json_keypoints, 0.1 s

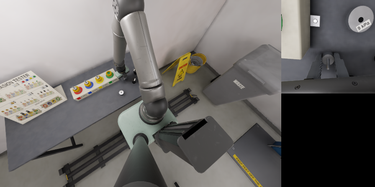R 431 12 19, 0 0 -100, 16 -99 0, 24. Base. Camera -20 120 755, 31 -20 -93, -53 -85 0
{"arm": {"points": [431.2, 12.3, 139.1, 427.6, 34.3, 19.1, 434.8, -9.4, 19.0]}, "base": [0.0, 0.0, 0.000]}

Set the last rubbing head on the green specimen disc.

{"arm": {"points": [431.2, 12.3, 153.2, 428.1, 31.4, 33.2, 434.3, -6.4, 33.1]}, "base": [0.0, 0.1, 0.000]}
